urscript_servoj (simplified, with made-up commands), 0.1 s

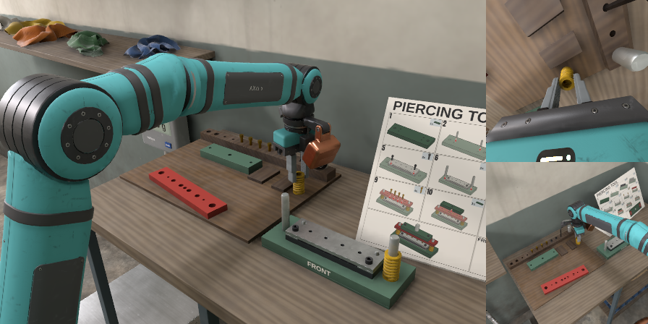R joints 15 16 88 0 75 110, 789 -198 58, 0 1 -100, 82 -58 0, 26. Base. Camera -111 -486 572, 81 39 -45, 40 -91 -6
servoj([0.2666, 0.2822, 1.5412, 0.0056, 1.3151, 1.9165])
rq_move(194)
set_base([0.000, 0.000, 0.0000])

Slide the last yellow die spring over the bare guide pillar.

servoj([0.2663, 0.2786, 1.5341, 0.0054, 1.3251, 1.9171])
rq_move(254)
set_base([0.000, 0.000, -0.0001])
